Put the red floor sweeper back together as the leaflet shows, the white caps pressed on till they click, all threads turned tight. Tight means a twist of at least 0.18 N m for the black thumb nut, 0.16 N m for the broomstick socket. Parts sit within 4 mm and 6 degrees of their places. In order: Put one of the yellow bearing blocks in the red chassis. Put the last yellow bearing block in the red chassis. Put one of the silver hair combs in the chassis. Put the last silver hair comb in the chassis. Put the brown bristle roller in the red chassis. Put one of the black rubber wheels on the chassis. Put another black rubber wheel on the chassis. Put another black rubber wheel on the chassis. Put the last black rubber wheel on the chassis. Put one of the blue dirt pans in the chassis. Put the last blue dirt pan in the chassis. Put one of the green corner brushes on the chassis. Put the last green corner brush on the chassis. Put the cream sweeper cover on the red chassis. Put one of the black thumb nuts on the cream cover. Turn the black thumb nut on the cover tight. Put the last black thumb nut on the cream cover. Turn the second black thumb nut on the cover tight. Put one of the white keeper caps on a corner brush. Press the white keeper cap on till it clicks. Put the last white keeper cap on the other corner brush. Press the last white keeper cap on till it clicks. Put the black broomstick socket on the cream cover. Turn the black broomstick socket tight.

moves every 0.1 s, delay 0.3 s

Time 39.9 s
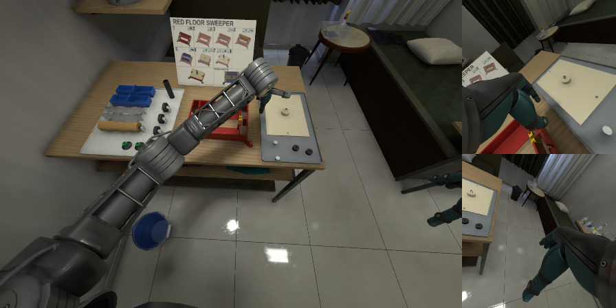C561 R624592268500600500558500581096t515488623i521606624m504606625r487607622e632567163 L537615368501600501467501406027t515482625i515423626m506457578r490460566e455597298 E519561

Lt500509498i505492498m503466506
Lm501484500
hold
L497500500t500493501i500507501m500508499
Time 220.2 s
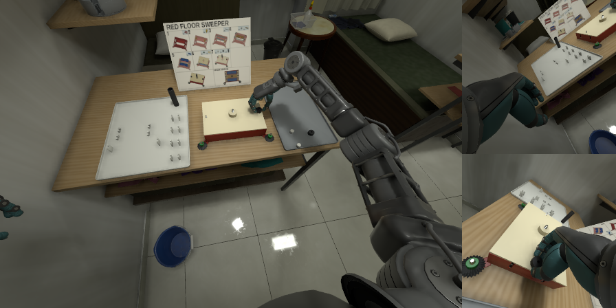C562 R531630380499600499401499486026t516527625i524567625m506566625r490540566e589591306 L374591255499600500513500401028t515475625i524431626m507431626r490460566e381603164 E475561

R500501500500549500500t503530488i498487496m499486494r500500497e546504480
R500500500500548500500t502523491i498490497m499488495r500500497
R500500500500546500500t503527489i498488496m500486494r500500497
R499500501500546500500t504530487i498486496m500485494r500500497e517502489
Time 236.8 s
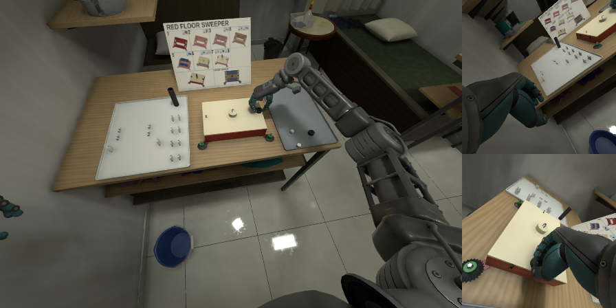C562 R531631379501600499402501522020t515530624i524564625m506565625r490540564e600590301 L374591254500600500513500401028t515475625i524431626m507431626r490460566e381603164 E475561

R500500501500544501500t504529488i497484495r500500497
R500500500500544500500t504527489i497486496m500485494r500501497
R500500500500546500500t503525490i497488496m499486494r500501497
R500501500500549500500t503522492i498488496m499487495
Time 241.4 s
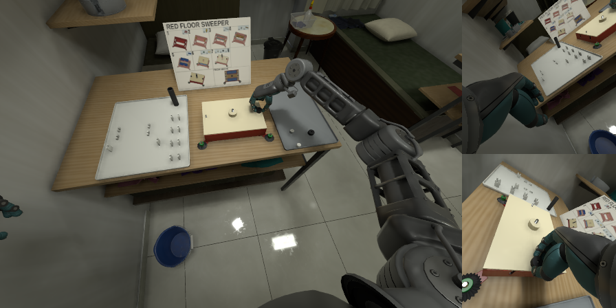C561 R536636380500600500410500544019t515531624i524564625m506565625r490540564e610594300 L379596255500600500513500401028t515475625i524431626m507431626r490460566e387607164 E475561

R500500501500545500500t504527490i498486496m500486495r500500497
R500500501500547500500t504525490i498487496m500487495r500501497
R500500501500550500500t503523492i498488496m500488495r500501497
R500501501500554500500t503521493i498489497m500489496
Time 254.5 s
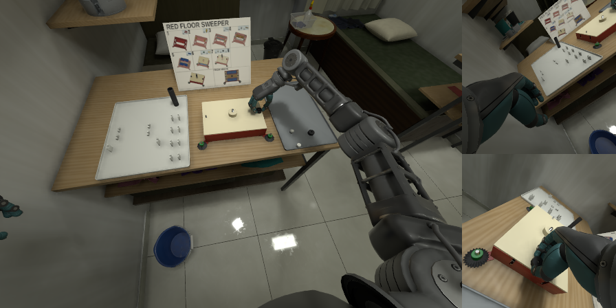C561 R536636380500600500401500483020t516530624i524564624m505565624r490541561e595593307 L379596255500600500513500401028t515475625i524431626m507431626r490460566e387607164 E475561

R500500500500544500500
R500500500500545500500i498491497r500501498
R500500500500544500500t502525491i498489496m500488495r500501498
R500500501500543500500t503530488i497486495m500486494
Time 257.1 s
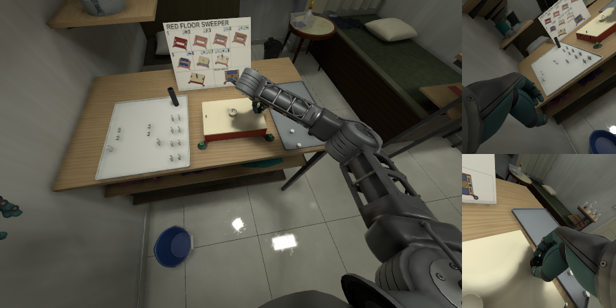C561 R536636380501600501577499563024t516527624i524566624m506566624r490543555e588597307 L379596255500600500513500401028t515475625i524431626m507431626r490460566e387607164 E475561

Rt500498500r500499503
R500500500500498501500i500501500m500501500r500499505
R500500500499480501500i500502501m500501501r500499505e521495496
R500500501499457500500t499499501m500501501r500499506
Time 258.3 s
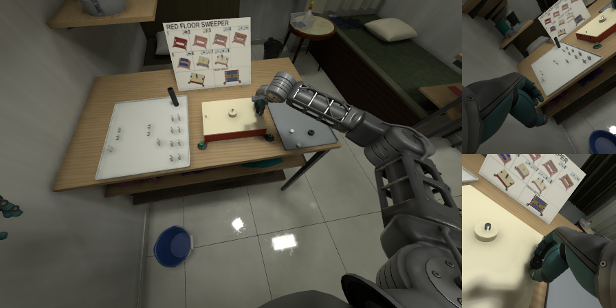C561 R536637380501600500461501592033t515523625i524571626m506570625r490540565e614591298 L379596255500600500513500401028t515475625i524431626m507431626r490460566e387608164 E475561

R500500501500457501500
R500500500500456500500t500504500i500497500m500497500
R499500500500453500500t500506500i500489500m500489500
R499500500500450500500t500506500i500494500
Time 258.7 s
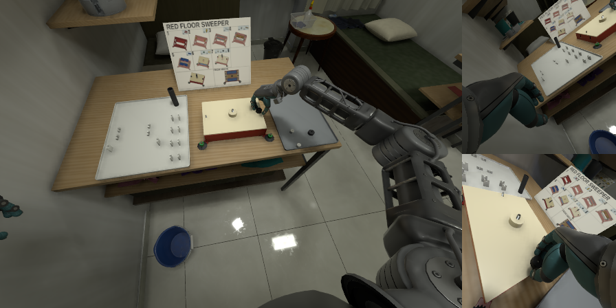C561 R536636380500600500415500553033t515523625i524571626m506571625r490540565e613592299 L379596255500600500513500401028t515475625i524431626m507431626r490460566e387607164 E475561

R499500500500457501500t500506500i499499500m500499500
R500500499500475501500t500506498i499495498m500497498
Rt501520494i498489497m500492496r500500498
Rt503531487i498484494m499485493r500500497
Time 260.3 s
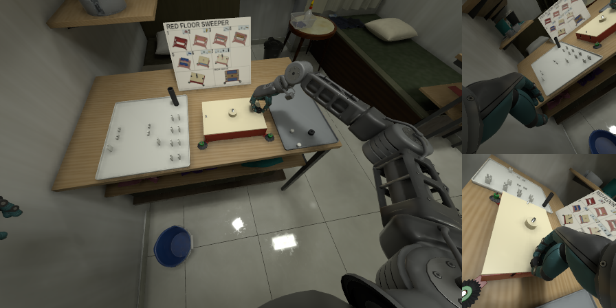C561 R536636380500600499414501551019t514529624i524562625m507564626r490542557e613591299 L379596255500600500513500401028t515475625i524431626m507431626r490460566e387607164 E475561

R501500500500547500500i497489496
R501500501500547500500t505524492i497488496m500487495
R502500501500547499500t507524491m499485494
R502499501500543499500t509525491
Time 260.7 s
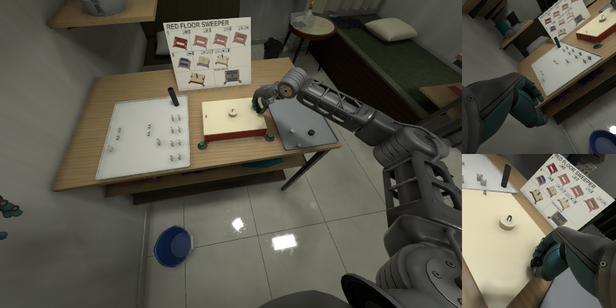C561 R536636380500600500461500592019t512530624i525562625m506565626r490543556e614592298 L379596255500600500513500401028t515475625i524431626m507431626r490460566e387607164 E475561

R502499500500532499500
R501500500500497500500t512525491
hold
hold
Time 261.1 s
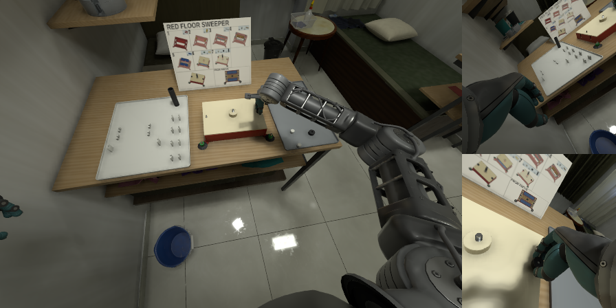C561 R535636380500600501520499598019t509530624i524561625m506565626r490543556e605595302 L379596255499600500513500401028t515475625i524431626m507431626r490460566e387607164 E475561

hold
hold
Rt506521493i498491497m500487495
Rt502509498i499496499m500494498
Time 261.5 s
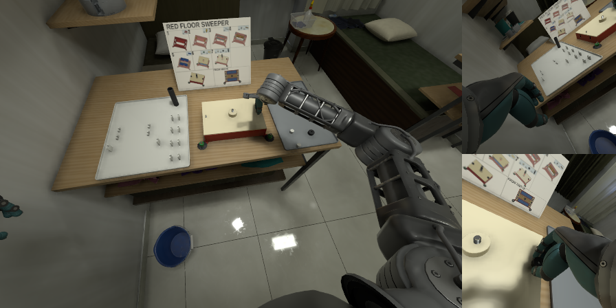C561 R535636380499600501512499599019t514530624i524561625m506565626r490543556e607595301 L379596255499600500513500401028t515475625i524431626m507431626r490460566e387607164 E475561

Rt500499500i500501500m500501500
Rt500497500i500503500m499503500
Rt500496500i500505500m499504500
Rt501492500i500511500m500508500r500499504
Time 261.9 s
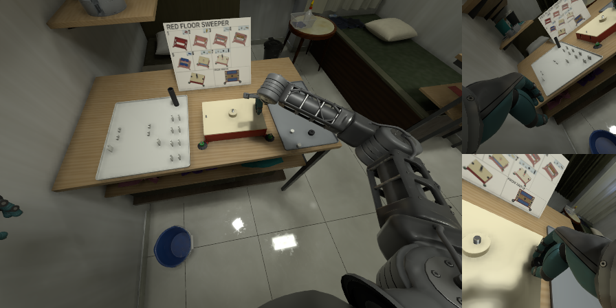C561 R535636380499600501512499599021t514528624i525562625m506566626r490543556e607595301 L379596255500600500513500401028t515475625i524431626m507431626r490460566e387607164 E475561

Rt501494500i500511500m501505500r500498506
Rt501497500i499506500m501502499r501498507
Ri499500500r500499505
Rr500500504
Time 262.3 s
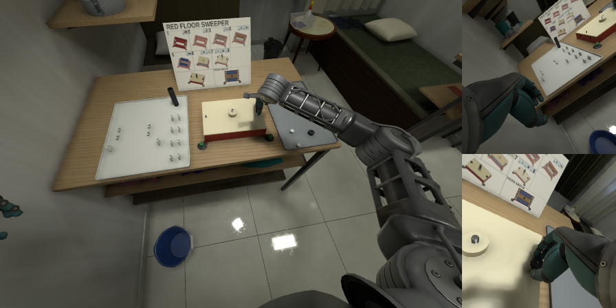C561 R536636380500600501512500599038t515521624i525574625m506573626r490541561e607595301 L379596255500600500513500401028t515475625i524431626m507431626r490460566e387607164 E475561

hold
hold
R501499499500479500500t500502500i500499500m500499500
R502499499499459499500t501507499i500496499m500497499r500500499
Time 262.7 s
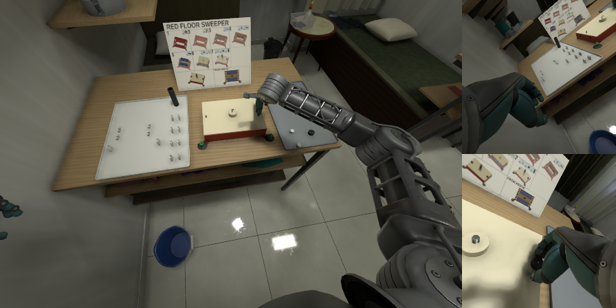C561 R536636380500600500512500599037t515521624i524572625m506572625r490541565e607595301 L379596255500600500513500401028t515475625i524431626m507431626r490460566e387607164 E475561

R504499500500451499500t500503500i500498500m500498500r500499500
R502499501500453501500t500499500i500500501e516489493
R500499501500455501500i500501500r500500501
R501499501500456501500t500498500
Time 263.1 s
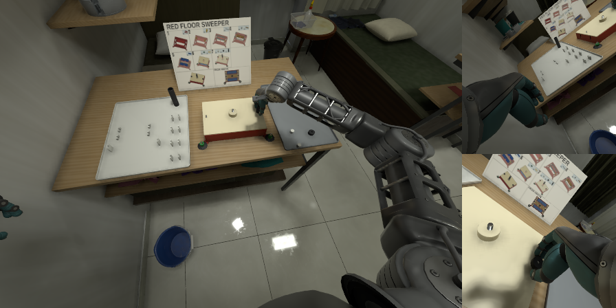C561 R536636380501600500468501595030t515525624i524569625m506570625r490540565e613593298 L380596255500600500513500401028t515475625i524431626m507431626r490460566e387607164 E475561

R500500500500456501500
R501500500500455501500
R500500501500454500500t500505500i500495500m500494500
R499500501500452500500t500503500i500498500m500499500
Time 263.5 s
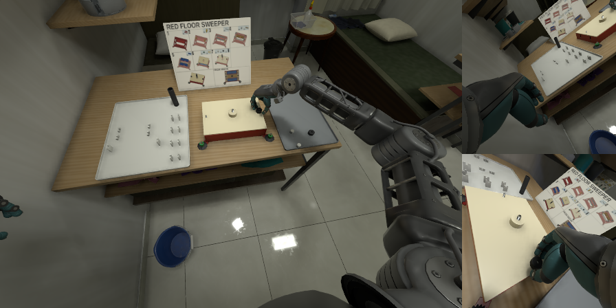C561 R536636380501600500418501557033t515523624i524570625m506570625r490540566e613591299 L379596255500600500513500401028t515475625i524431626m507431626r490460566e387608164 E475561

R499500500500452500500t501514497i499495499m500494498r500500498
R499499499501468501500t500504500i500496500m500499500r501500500
Rt500497501m500501501r500500501
R500500500500498500500i500500501m500502501r500500501
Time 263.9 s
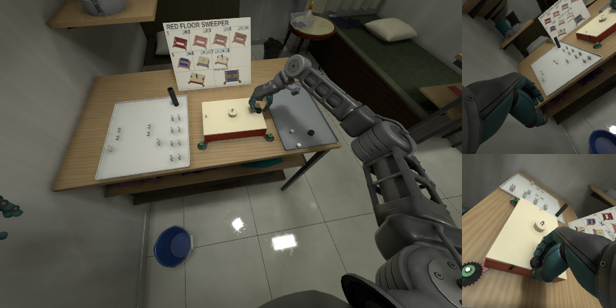C561 R536636380500600500400500494025t515528624i524567625m506567625r490540566e598593306 L379596255499600500513500401028t515475625i524431626m507431626r490460566e387607164 E475561

R500501501500500499500t501513497i499497499m500494498r500500499
Rt502527491i498489496m499486495r500500497
Rt502528490i498487496m499486495
R500500500500502500500t503530488i498486495m500486494r500500497
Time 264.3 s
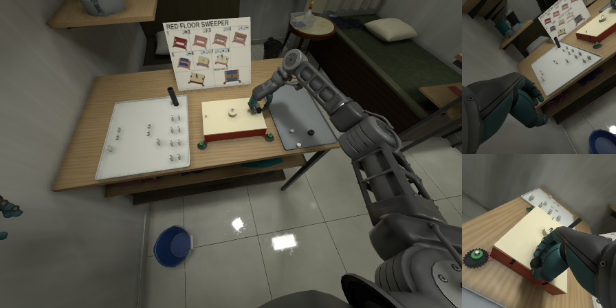C561 R536636380499600500401499483023t516527624i523565625m506566625r490540566e595592307 L379596255500600500513500401028t515475625i524431626m507431626r490460566e387607164 E475561

R500500501500509500500r500500497
R500500501500516500500t504532487i498485495m500485494e520499493
R500499501500521500500t504532486r500500497
R500499501500523500500m499485493
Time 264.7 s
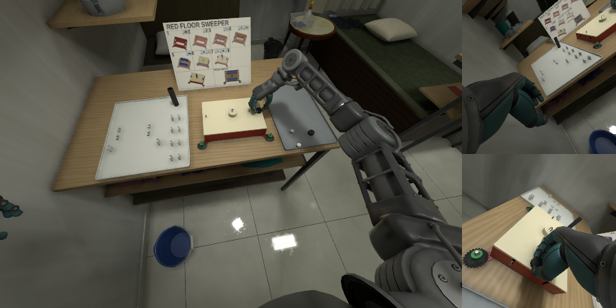C561 R536636380500600500401500488020t515530624i523563625m507564625r490540562e596593306 L379596255500600500513500401028t515475625i524431626m507431626r490460566e387607164 E475561

R500500502500523500500t508532486m499484493r500501497
R500499502501522500500m498483492
R501499503501517500500t512532486i498487495r500501498
R501499503501512500500
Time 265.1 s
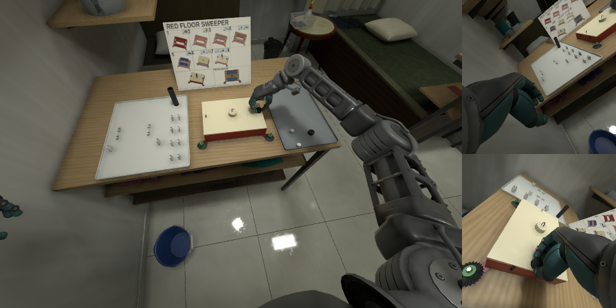C561 R536636380500600499402500521019t509530623i524562624m508565625r490541558e605592303 L379596255500600500513500401028t515475625i524431626m507431626r490460566e386607164 E475561

R501499504500509500500t513532486i498490496r500501499
R501499504500509500500
R501499504501509500500t514531487i496489496r500501499
R501499503501508500500
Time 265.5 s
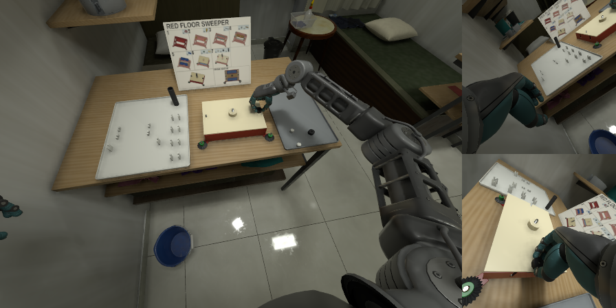C561 R536636380500600500406500535018t509531623i525561624m506566625r490542557e610592301 L379596255500600500513500401028t515475625i524431626m507431626r490460566e387607164 E475561

R501499503500508500500t515532486i496487495
R500499501500499500500
hold
Rt516532486m500482492
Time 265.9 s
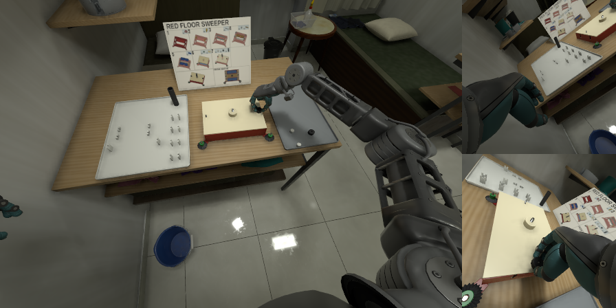C561 R536636380500600500410500544018t510531623i524562624m506565625r490543556e612592300 L379596255500600500513500401028t515475625i524431626m507431626r490460566e387607164 E475561

hold
hold
Rt510523492i498490497m499487495
Rt503507498i499497499m500496499
Rt499499500i500501500m500501500
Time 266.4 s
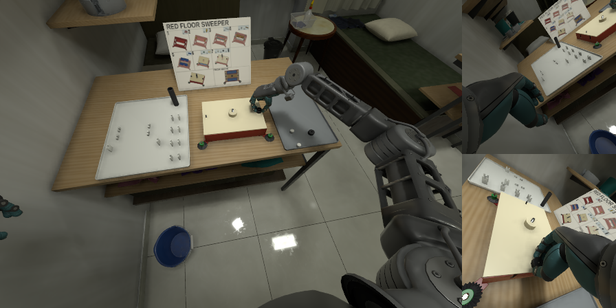C561 R536636380500600500409500540019t513530624i524562625m506566625r490543556e611592300 L379596255500600500513500401028t515475625i524431626m507431626r490460566e387607164 E475561

Rt500497500i500503500m500503500
Rt501494500i500505500m500505500
Rt502492500i500509500m500507500r500498505
Rt502494500i500508500m500504500r500499505
Ri500504501m500501500r500499505
Rt502500501r500499505
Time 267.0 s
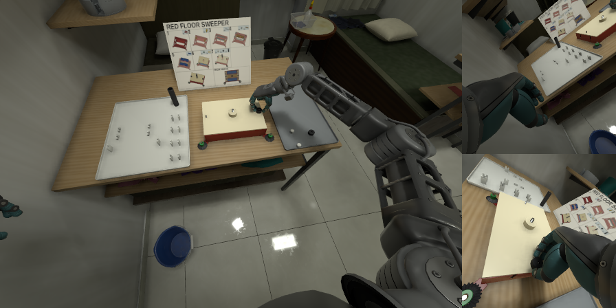C561 R536636380500600500409500541029t512525624i524567625m506570625r490543556e611592300 L379596255500600500513500401028t515475625i524431626m507431626r490460566e387607164 E475561

Rr500499505
Rt501501500
hold
hold
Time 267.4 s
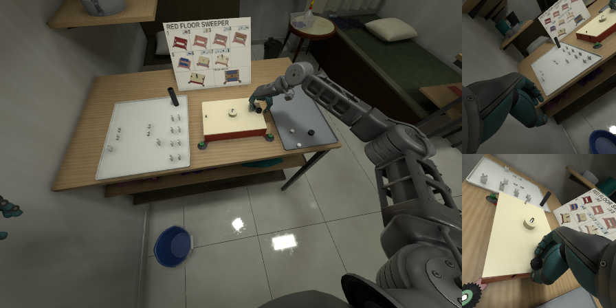C561 R536636380500600500409500541037t515521625i524573626m506572625r490540564e611592300 L379596255500600500513500401028t515475625i524431626m507431626r490460566e387607164 E475561

hold
R501490500
R502479497500501500500
R508469490500503500500
R516466480500506500500
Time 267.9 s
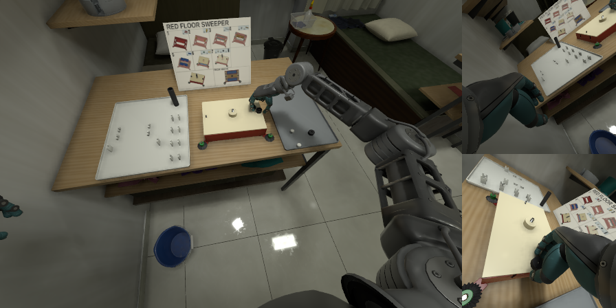C561 R536633380500600500409500541036t515521624i524572626m506572625r490541566e611592300 L379596255500600500513500401028t515475625i524431626m507431626r490460566e387607164 E475561

R523464471500509500500
R527466464500511500500
R529467462499512500500
R530468461499512500500
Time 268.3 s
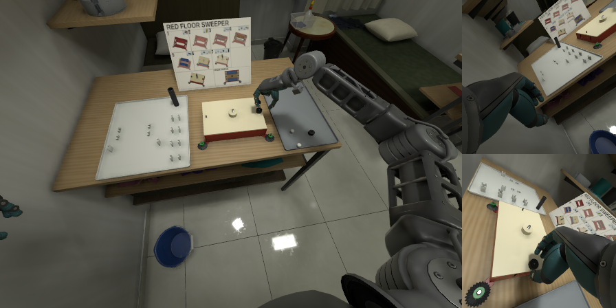C561 R542621372500600501412499548036t515521624i524572626m506572625r490541566e621586295 L379596255500600500513500401028t515475625i524431626m507431626r490460566e387607164 E475561

R530469461499512500500
R529470461499512500500
R526473465499510500500
R523476470499509500500
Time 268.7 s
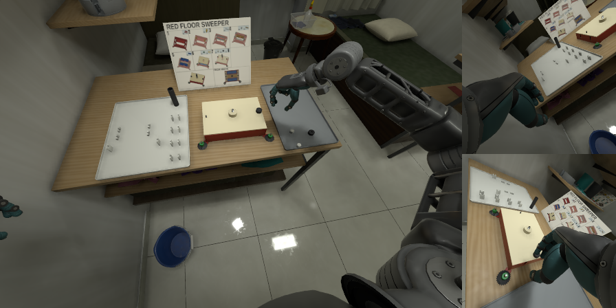C561 R554608356500600501422500563036t515521624i524572626m506572625r490541566e636577280 L379596255500600500513501401028t515475625i524431626m507431626r490460566e387607164 E475561

R518482477500507500500
R512487484500505500500
R506493492
R502497497
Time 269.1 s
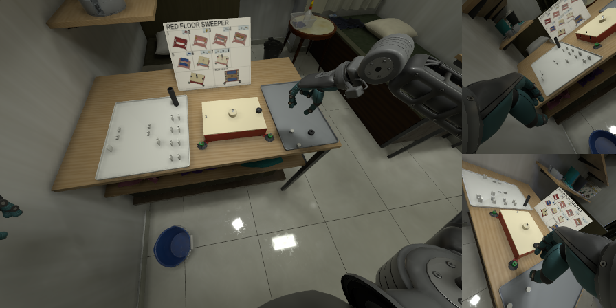C561 R563598343500600500431500573036t515521624i524572626m506572625r490541566e645568266 L379596255500600500513500401028t515475625i524431626m507431626r490460566e387607164 E475561

hold
R500500500
hold
B500500494
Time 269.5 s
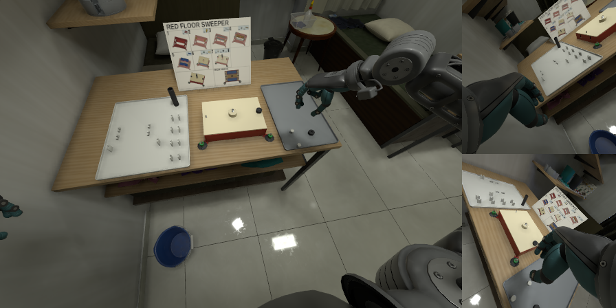C561 R565596341500600500433500574036t515521624i524572626m506572625r490541566e646566263 L379596255500600500513500401028t515475625i524431626m507431626r490460566e387607164 E475561

B500500484
B500500472
B500500461
B500500450
B500500441
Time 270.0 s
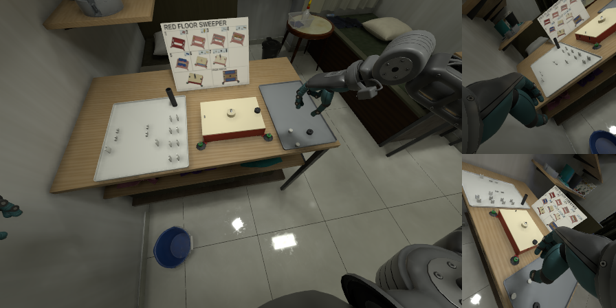C561 R569596340500600500435500576036t515521624i524572626m506572625r490541566e648567260 L381596259500600500510500401028t515475625i524431626m507431626r490460566e386607168 E475561

B500500433
B500500427
B500500422
B500500419
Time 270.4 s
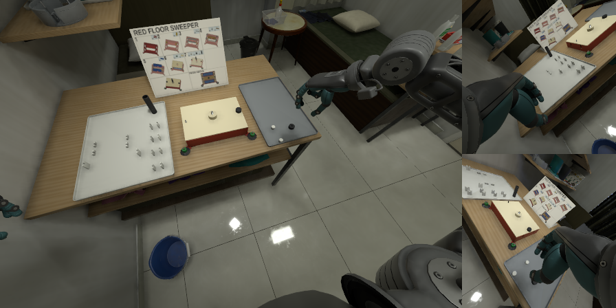C561 R570591341500600500436500577036t515521624i524572626m506572625r490541566e650561256 L381591262500600500509500400028t515475625i524431626m507431626r490460566e384602175 E475561

B500500417
B500500417
B500500419
B500500424
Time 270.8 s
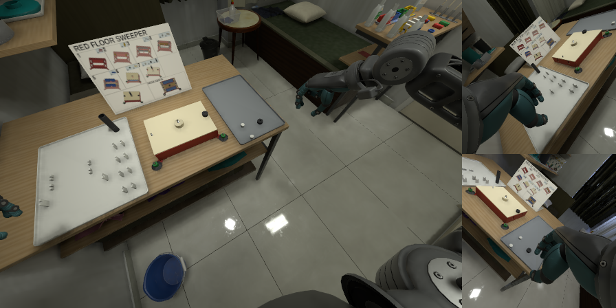C561 R569589337500600500437500578036t515521624i524572626m506572625r490541566e647559250 L378589261500600500508500400028t515475625i524431626m507431626r490460566e380600174 E475561

B500500429
B500500436
B500500445
B500500455
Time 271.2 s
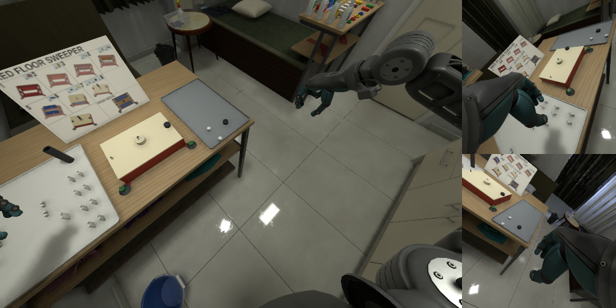C561 R568588341500600500436499577036t515521624i524572626m506572625r490541566e646559256 L378588263500600500509500400028t515475625i524431626m507431626r490460566e380599176 E475561

B500500465
B500500476
B500500488
hold
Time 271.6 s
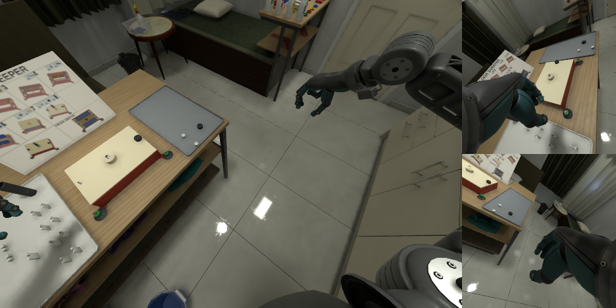C561 R570593339500600500435500576036t515521624i524572626m506572625r490541566e649564259 L382593260500600500510500400028t515475625i524431626m507431626r490460566e385604169 E475561

hold
hold
hold
hold
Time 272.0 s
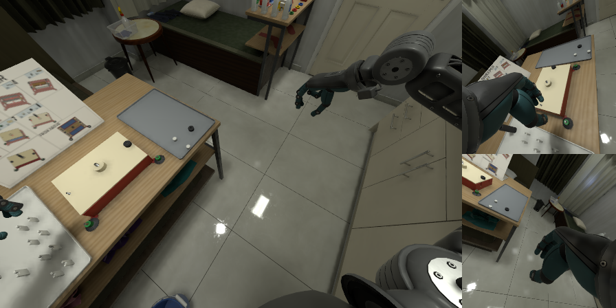C561 R562592344500600500432500574036t515521624i524572626m506572625r490541566e643562267 L377591257500600500514500401028t515475625i524431626m507431626r490460566e384603166 E475561

E511500
E535500
E570500
E603500
E628500
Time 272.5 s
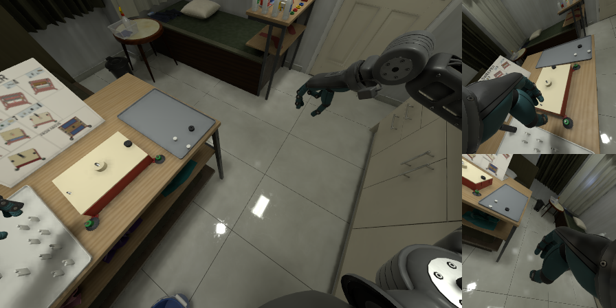C561 R562592344500600500432500574036t515521624i524572626m506572625r490541566e643562267 L377591257500600500514500401028t515475625i524431626m507431626r490460566e384603166 E477561

E639500
E635500
E615500
E583500
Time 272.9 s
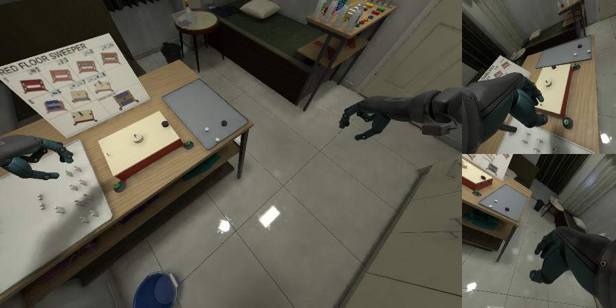C561 R589593320500600500456500590036t515521624i524572626m506572625r490541566e645563222 L387592290500600500485500401028t515475625i524431626m507431626r490460566e368604200 E500561

hold
hold
hold
hold
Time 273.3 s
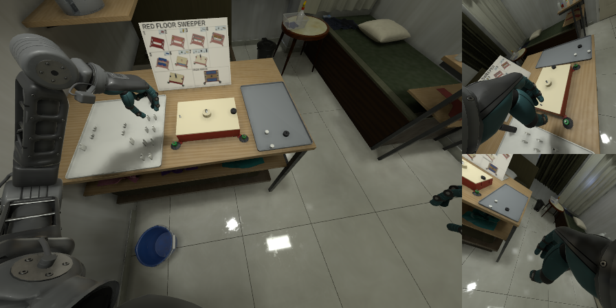C561 R620588263500600500508500600036t515521624i524572626m506572625r490541566e619559150 L431588340500600501436500423028t515475625i524431626m507431626r490460566e369599273 E527561

hold
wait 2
L512504500t500506500i500494500m500494500
L525508500
L540513500
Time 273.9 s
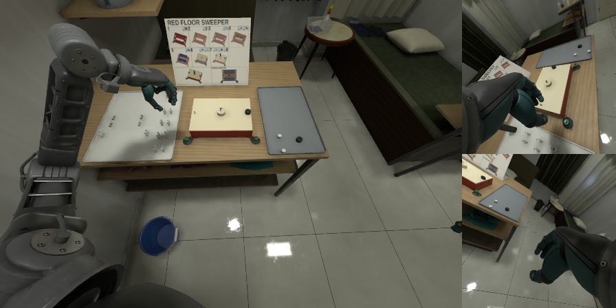C561 R623588248500600500520500598036t515521624i524572626m506572625r490541566e608559137 L443588347500600501428500431028t515475625i524431626m507431626r490460566e374599288 E529561

L550516501500499499500e520501519
L557519501e532508523
L561520501e541513524
L563520501500499500500
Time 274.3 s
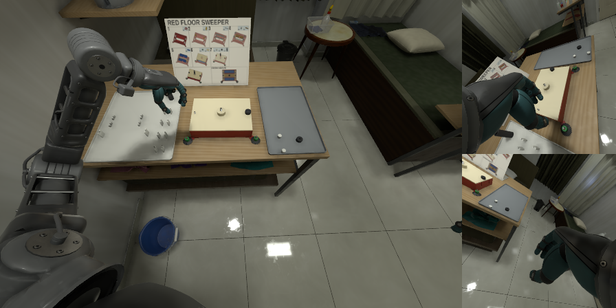C561 R623589248500600500520500598036t515521624i524572626m506572625r490541566e608559137 L455592347499600501428500431040t515480625i524426626m507426626r490460566e379598293 E529561

L563520501
L563520501500499499500
L563521501
L563521501
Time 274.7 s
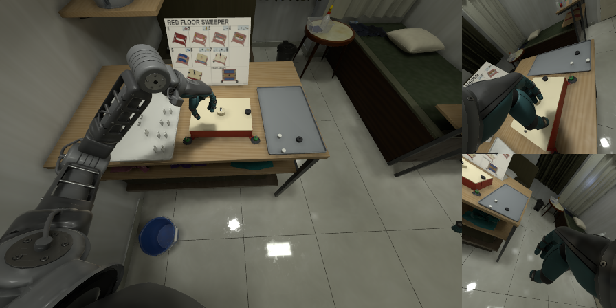C561 R623588248500600500520500598036t515521624i524572626m506572625r490541566e608559137 L480600348499600500429500429040t515481625i524425626m507425626r490460566e397603302 E529561

L563521501
L563520501500499499500
L562520501
L562520501
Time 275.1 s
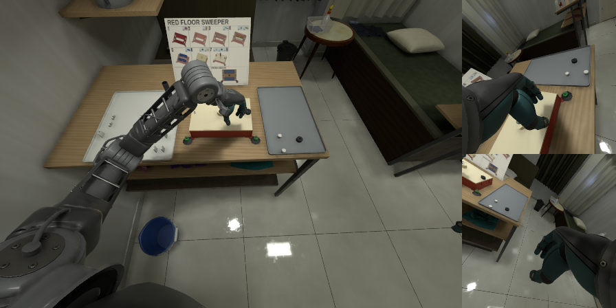C561 R623588248500600500520500598036t515521624i524572626m506572625r490541566e608559137 L507608349500600500430500429040t515481625i524425626m507425626r490460566e418607307 E529561

L562521502501499500500
L563521502
L563521502500499499500
L563521502
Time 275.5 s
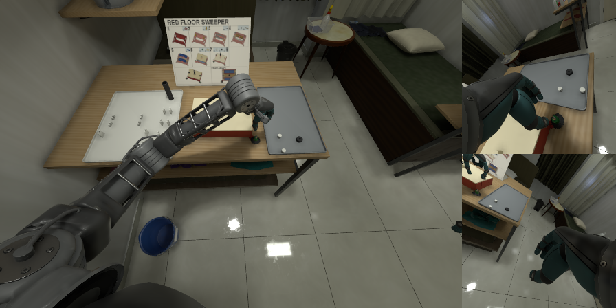C561 R623588248500600500520500598036t515521624i524572626m506572625r490541566e608559137 L533616349500600500430499428040t515481625i524425626m507425626r490460566e440607307 E529561

L561523502500499499500
L555525501
L547527501e540480486
L531526501e526483492
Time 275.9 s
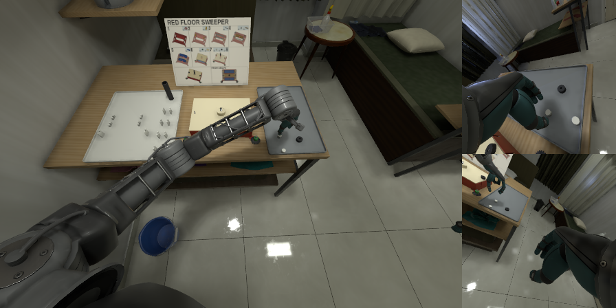C561 R623588248500600500520500598036t515521624i524572626m506572625r490541566e608559137 L559625350499600500431499428040t515481625i524425626m507425626r490460566e462602303 E529561

L516523502500499499500e512489496
L504515502
L500506501
L500501500
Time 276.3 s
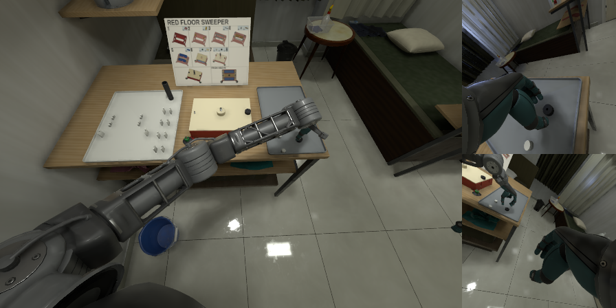C561 R623588248500600500520500598036t515521624i524572626m506572625r490541566e608559137 L576635350499600500431500427040t515481625i524425626m507425626r490460566e475596298 E529561

hold
L500500500
L500502501
L500504502e499497502
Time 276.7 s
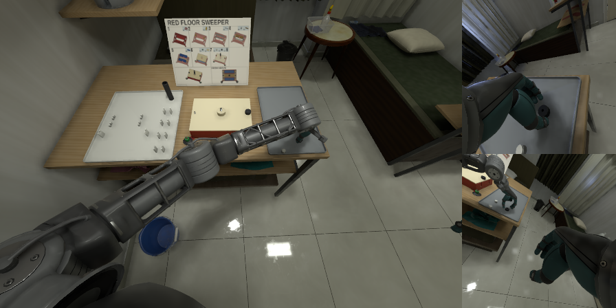C561 R623589248500600500520500598036t515521624i524572626m506572625r490541566e608559137 L576638350500600500432500427040t515481625i524425626m507425626r490460566e475596298 E529561

L500504502e499496503
L500504502e498495503
L500505501e499497502
L500505500e499497502
